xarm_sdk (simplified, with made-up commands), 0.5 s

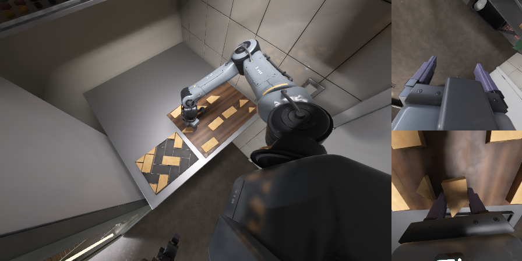R 368 -366 50, 0 0 -100, -96 28 0, 51. L 170 250 37, 0 0 -100, 0 -100 0, 94. Base. Head -64 67. Camera 185 -52 842, 17 -35 -92, -90 -43 0
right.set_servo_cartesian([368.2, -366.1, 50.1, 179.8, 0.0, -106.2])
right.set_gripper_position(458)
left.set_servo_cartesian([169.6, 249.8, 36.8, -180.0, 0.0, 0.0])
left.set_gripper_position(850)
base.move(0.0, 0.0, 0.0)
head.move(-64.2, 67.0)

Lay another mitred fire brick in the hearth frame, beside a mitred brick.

right.set_servo_cartesian([358.2, -277.1, 78.0, 180.1, 0.1, -95.5])
right.set_gripper_position(385)
left.set_servo_cartesian([169.6, 249.5, 36.7, -180.0, 0.0, 0.0])
head.move(-64.1, 67.0)
